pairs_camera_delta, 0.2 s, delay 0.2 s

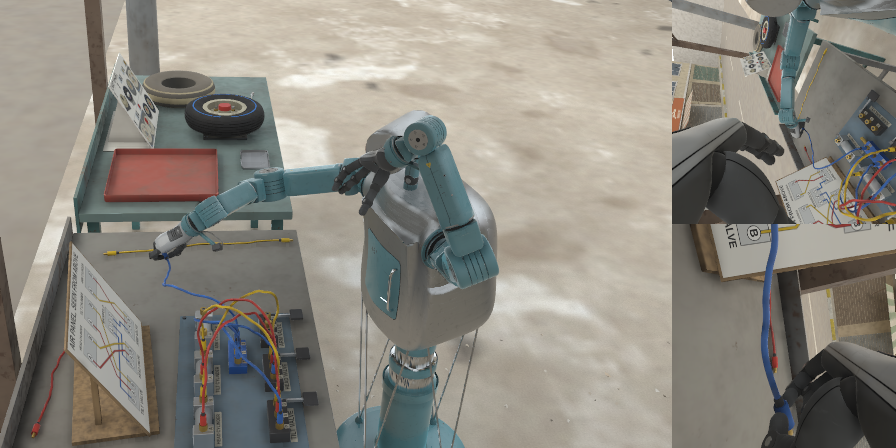R -484 94 2215, -32 49 81, -87 19 -46, 2, tips 18 34 106, 18 58 108, 7 45 62. L 33 -53 1649, -57 81 14, 39 42 -82, 96, tips 15 12 123, 21 -106 124, 4 -106 125. Base. Camera 2153, 7 -87 -49

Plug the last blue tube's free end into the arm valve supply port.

R: position x=+89 y=-24 z=-43 rotation rx=-3.5 ry=+3.1 rz=-0.7 grip=-2 thumb thumb_x=+2 thumb_y=+16 thumb_z=-10 index index_x=+4 index_y=-16 index_z=-10 middle middle_x=+0 middle_y=+0 middle_z=+0 | L: position x=+0 y=+0 z=+0 | base forward=+0 left=+0 turn_left=+0.0
